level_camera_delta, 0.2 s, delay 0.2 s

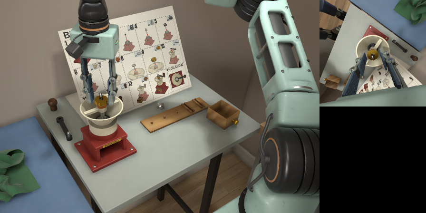R -128 482 650, 0 100 0, -99 0 12, 42. Base. Camera 679, 3 62 79, 100 -5 0

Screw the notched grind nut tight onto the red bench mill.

R500500500500500500481 B500500500
